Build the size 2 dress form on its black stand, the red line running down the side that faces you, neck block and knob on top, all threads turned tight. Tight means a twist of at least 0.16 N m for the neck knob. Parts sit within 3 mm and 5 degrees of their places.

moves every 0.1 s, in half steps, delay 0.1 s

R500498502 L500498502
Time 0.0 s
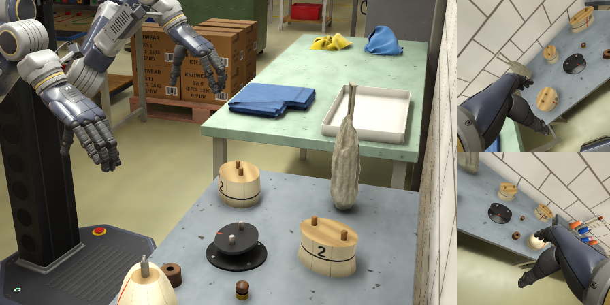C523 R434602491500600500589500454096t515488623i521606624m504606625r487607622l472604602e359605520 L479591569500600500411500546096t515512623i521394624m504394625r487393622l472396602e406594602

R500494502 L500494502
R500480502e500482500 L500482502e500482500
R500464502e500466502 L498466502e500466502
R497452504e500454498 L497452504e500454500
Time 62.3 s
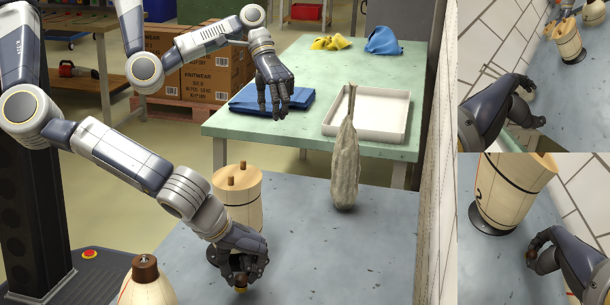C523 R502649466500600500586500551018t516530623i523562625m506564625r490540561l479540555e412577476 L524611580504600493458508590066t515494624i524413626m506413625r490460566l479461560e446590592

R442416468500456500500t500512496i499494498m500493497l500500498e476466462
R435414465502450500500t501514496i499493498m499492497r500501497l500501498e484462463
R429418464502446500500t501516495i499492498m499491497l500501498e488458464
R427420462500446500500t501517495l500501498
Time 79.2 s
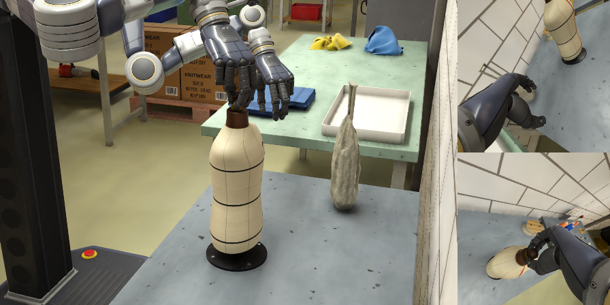C523 R502579503500600500547500412015t515531624i524561625m506560625r490543555l478542551e438537469 L524611580504600493458508590066t515494624i524413626m506413625r490460566l479461560e446590592

R496500501500588500500e555438547 Le502500500
R496498501500590500500e550444553
R495498503500586500500e540442551
R495500503500578500500e529446545
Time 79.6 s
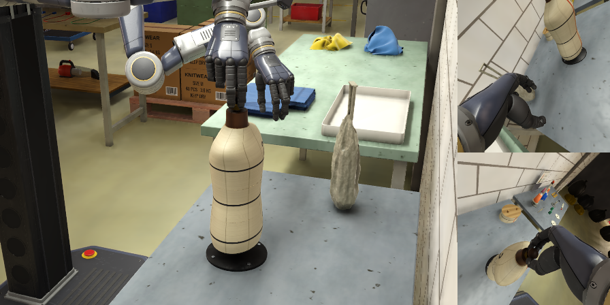C523 R502579503500600500478499402015t515531624i524561625m506560625r490543555l478542551e451520481 L524611581504600493458508590066t515494624i524413626m506413625r490460566l479461560e446590592

R498498502502562498500t502518494i498491497e523464536
R498498502502546498500e514478525
R498498502502524500500
hold
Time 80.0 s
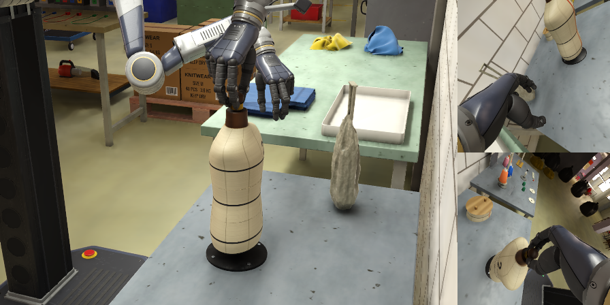C523 R502579503500600500439500420015t515531624i524561625m506560625r490543555l478542551e454514487 L524611581504600493458508590066t515494624i524413626m506413625r490460566l479461560e446590592

R498498502500500500500
hold
R498500502t502514496i498493498m500493497
Rt501505499i499498499m500498499e501494504
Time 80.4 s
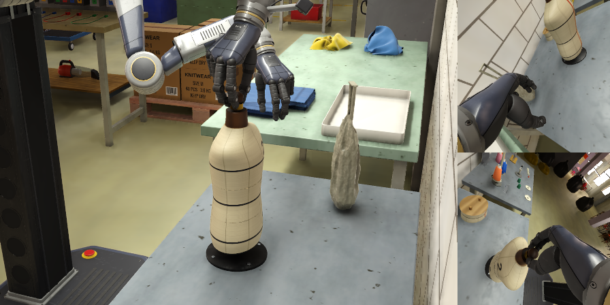C523 R502579503500600500439500421015t515531624i524561625m506560625r490543555l478542551e454514487 L524611581504600493458508590066t515494624i524413626m506413625r490460566l479461560e446590592

R500498502500496500500t500499500i500501500m500501500
R500498502500490500500t499498500i500502500m500503500e499482506
R500498502500480498500t499497500i500503500m500504500e495472503
R500498502500462498500t499496500i500503500m500505500e490460500
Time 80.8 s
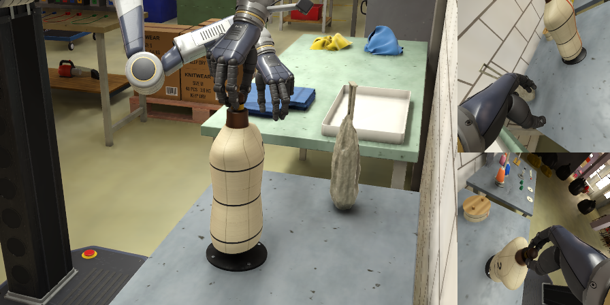C523 R503578503500600500445500416020t515528624i524564625m506563625r490543555l478542551e454510488 L524611580504600493458508590066t515494624i524413626m506413625r490460566l479461560e446590592

R498500502500442500500i500504500m500507500r500498504l501498503e481460491
R498500502500418500500i500504500m500505500l500499503
R498498500500402500500r500498507l500499504
R498498500500396500500t501499500i500501500l500499502
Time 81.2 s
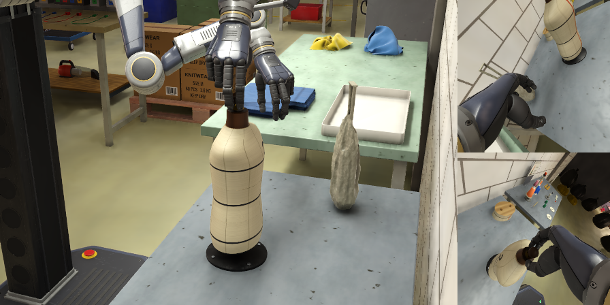C523 R503579503500600500500500400029t514525624i524569625m506569625r490541560l478541554e447502482 L524611581504600493458508590066t515494624i524413626m506413625r490460566l479461560e446590592

R496498499500394500500r500500503l501497504e433492437
R496500501500392500500r500500502l501498503e423526423
R498498502500394500500r500500502l501499503e414552417
R498498502502396500500r500500502e407560424
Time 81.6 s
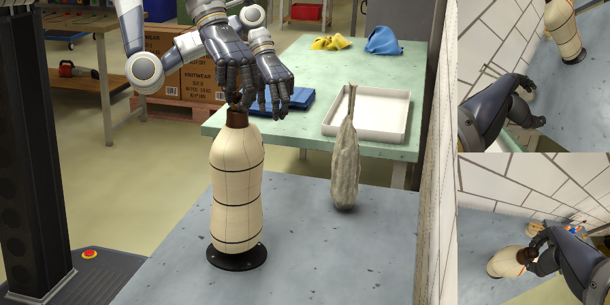C523 R502579503499600500572500431029t515525624i524569625m506570625r490541564l479538558e431506467 L524611581504600493458508590066t515494624i524413626m506413625r490460566l479461560e446590592

R498498500502398498500r500500502e408558441
R500498500500408498500l500500501
R500500502500418500500r500499501
R500500502500424500500
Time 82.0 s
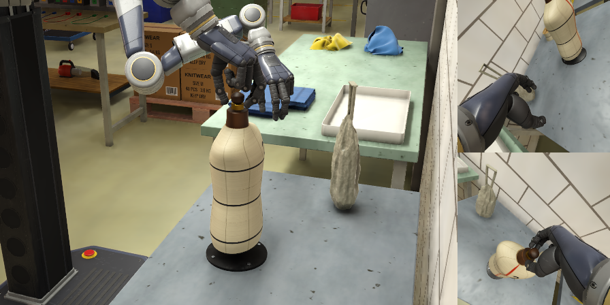C523 R502579503499600500600501494029t515525624i524569625m506570625r490541566l479538559e414515457 L524611580504600493458508590066t515494624i524413626m506413625r490460566l479461560e446590592

R500498500500426498500
R500498500500428498500
R500500500500426500500
R498500500500420500500
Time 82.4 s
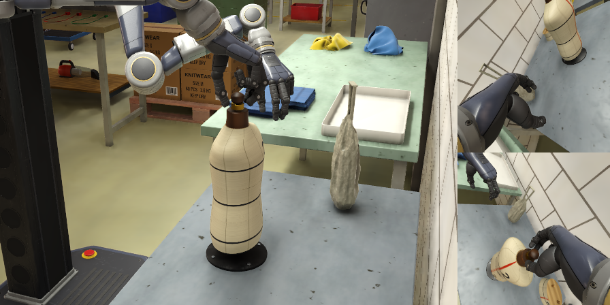C523 R503579503500600500589500546029t515525624i524569625m506570625r490540566l479538559e411525455 L524611580504600493458508590066t515494624i524413626m506413625r490460566l479461560e446590592

R498500502500412500500
R497500504500404500500
R499500504498398500500e576520531
R499498504498392500500
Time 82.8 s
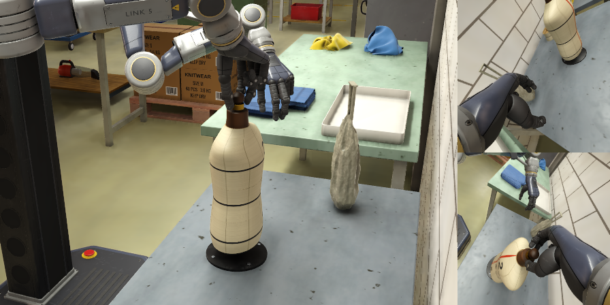C523 R502579503500600500538500593030t515525624i524569625m506570625r490540566l479538559e422535459 L524611580504600493458508590066t515494624i524413626m506413625r490460566l479461560e446590592

R499496504498392500500e597488552
R498498502500392500500
R498498500500392500500
R498496502498412500500e577478565
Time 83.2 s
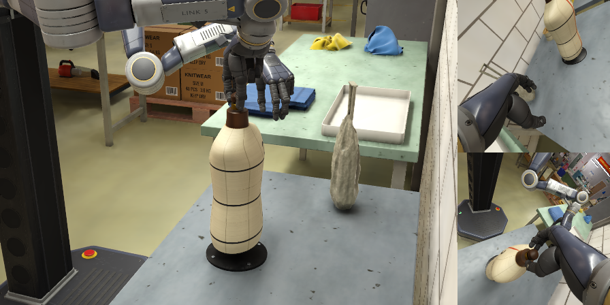C523 R503579503500600501459499591030t515525624i524569625m506570625r490540566l479538559e442532472 L524611580504600493458508590066t515494624i524413626m506413625r490460566l479461560e446590592

R498490502498442500500
R496488499498462500500e530470529
R496488499498470500500e522460526 Le507502497
R498490500498480500500e515468519
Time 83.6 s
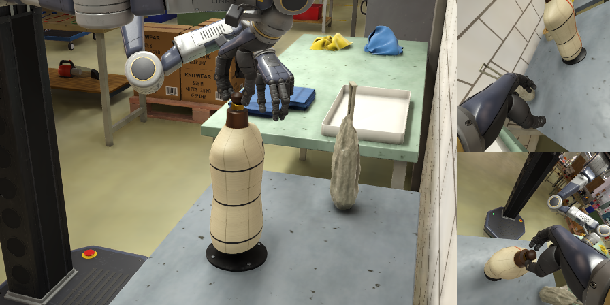C523 R502577503500600501430500571030t515525624i524569625m506570625r490540566l479538559e449526479 L524611580504600493458508590066t515494624i524413626m506413625r490460566l479461560e446590592

Re510482512
hold
hold
hold
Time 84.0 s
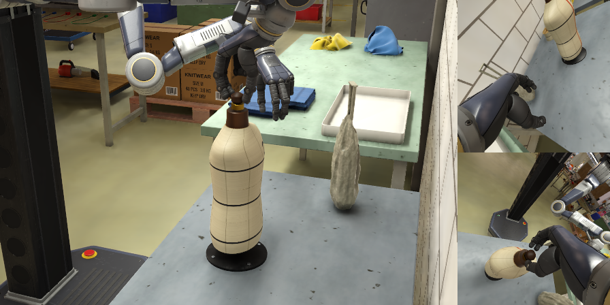C523 R502576503500600500428500569030t515525624i524569625m506570625r490540566l479538559e450523480 L524611580504600493458508590066t515494624i524413626m506413625r490460566l479461560e447590592

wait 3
R496500501
hold
hold
Rt500501500i500499500m501499500
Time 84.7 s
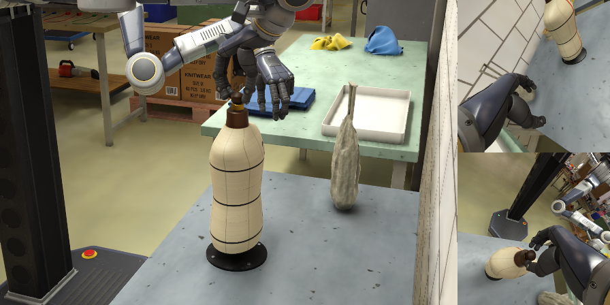C523 R502576503500600500428500569030t515525624i524569625m506570625r490540566l479538559e450523480 L524611580504600493458508590066t515494624i524413626m506413625r490460566l479461560e447590592

Rt500504500i500496500m501491500
R500498502
Rt500499500i500496500m500495500
Ri500496500m500497500
Ri500496500m499500500
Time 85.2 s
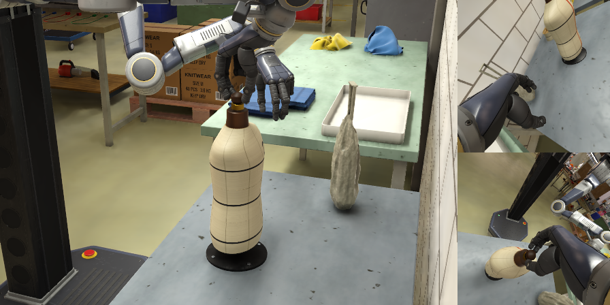C523 R502576503500600500428500569023t515526624i524565625m507562625r490540566l479538559e450523480 L524611580504600493458508590066t515494624i524413626m506413625r490460566l479461560e446590592

Rt500502500i500501500m500499500
Rt501510498i499498499m499496498r500500499l500501499
Rt501518496i499494498m500492497r500500497l501500498
Rt502522494i499490497m499490496l501500497
Rm500490496r500500497l501501497
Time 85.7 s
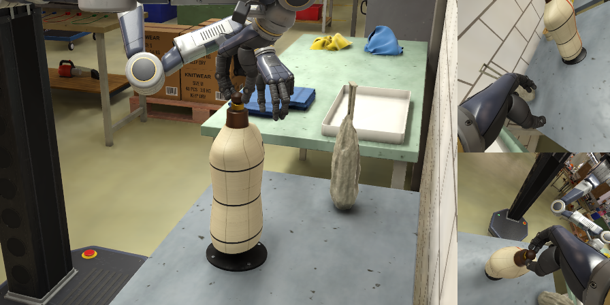C523 R503576503500600500428500569018t515528624i523562625m506561625r490540564l479539558e450523480 L524611580504600493458508590066t515494624i524413626m506413625r490460566l479461560e447590592

R496500501500512500500i499490497m499489496r500500497l501500497
R498502502500528500500t501520494r500500497l500500498
R498502502500556500500i498491497r500500497l500500498
R496502501500586500500r500500497l500500498e437514437
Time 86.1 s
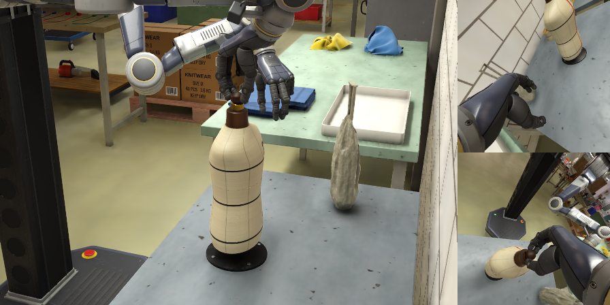C523 R503576503500600500435500576017t515528624i524561625m506560625r490540561l479539555e448524478 L524611581504600493458508590066t515494624i524413626m506413625r490460566l479461560e446590592

R496502501500602500500
R496502501500608500500r500501498l500501498e405504434 Le500498500
R496502501500608498500
R498502502500608498500e408480455
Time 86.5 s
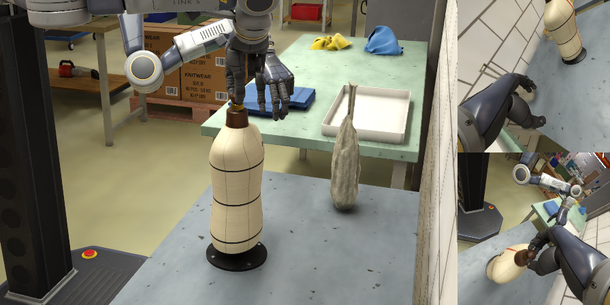C523 R503576503500600499510501600017t514529624i524561625m505560625r490540558l479540552e426525461 L524611580504600493458508590066t515494624i524413626m506413625r490460566l479461560e446590592

R498502502502604500500t504520493r499501499l500501499
R496502501502598500500e438442484
R496502501500588498500
R495502503500554498500t503520494r500501499l500501499e480460501
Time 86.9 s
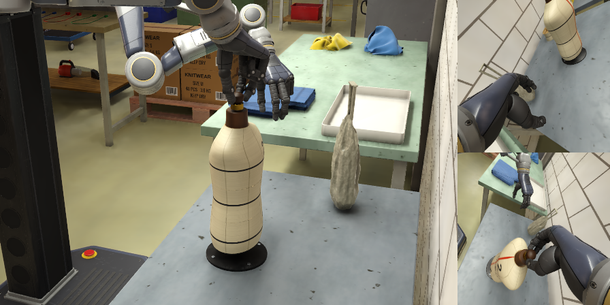C523 R503576503500600500575500566017t515529624i524561625m505560625r490541557l478541551e412513457 L524611580504600493458508590066t515494624i524413626m506413625r490460566l479461560e446590592

hold
hold
R498502502500500500500
hold
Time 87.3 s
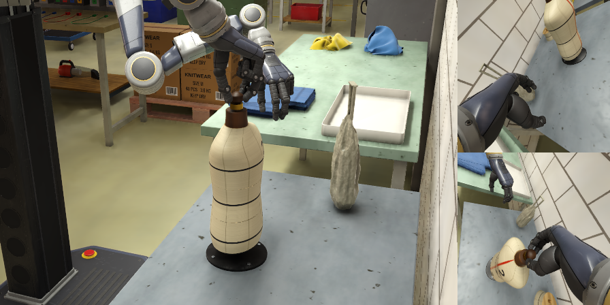C523 R503576503500600500584500554017t515529624i524562625m505560625r490542556l478542550e411512457 L524611580504600493458508590066t515494624i524413626m506413625r490460566l479461560e446590592

hold
R497502506t501513496i499494498m500494497r500501500
R497502506500496500500t500503499i500499499m500498499r500501500
R497502506500490500500t500499500i500501500m500501500r500499500
R497502504500480500500t500498500i500502500m500502500r500499500
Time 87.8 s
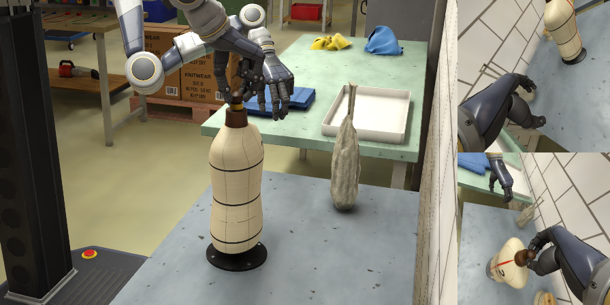C523 R502576503500600501584499554018t515528624i524562625m505560625r490543556l478542550e411512457 L524611580504600493458508590066t515494624i524413626m506413625r490460566l479461560e446590592

R499502504500460500500t500497500i500504500m500504500
R499500504500442500500t500496500i500504500m500504500e532552503
R498500502498424500500
R498498502498412500500t500499500m500505500r500500502l500499501e567538525
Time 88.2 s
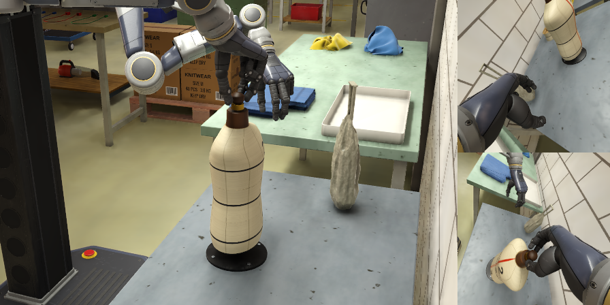C523 R502577503500600501560499580026t515524624i524566625m505565625r490542556l478542550e417523457 L524611580504600493458508590066t515494624i524413626m506413625r490460566l479461560e446590592

R500500502500408500500i500502500m501504500r500500504l501497503
R500498502500408500500i500502501r500499503l500499504e588508543
R497498504500408502500r500499506l500499503
R497496504498408500500l500500506
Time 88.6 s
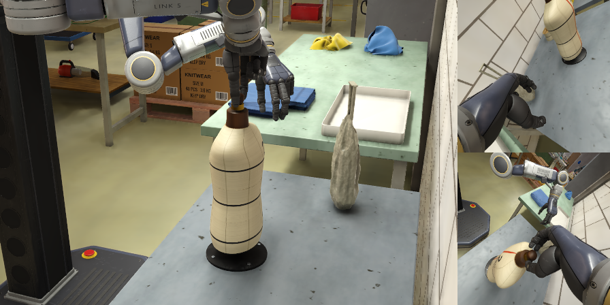C523 R502577503500600501496499600030t515524624i524569625m506569625r490541560l478540554e435527466 L524611580504600493458508590066t515494624i524413626m506413625r490460566l479461560e446590592

R498500502498414500500r500500504e581492564
R498500502498420500500r500500502
R498498502498436500500r500500502
R498498502498454500500e538486541
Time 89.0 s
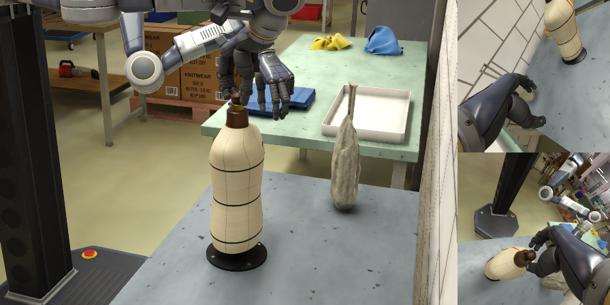C523 R502577504500600501444499583030t515524624i524569626m506569625r490541564l478540559e446526475 L524611580504600493458508590066t515494624i524413626m506413625r490460566l479461560e446590592

R498498500498476500500
hold
hold
hold
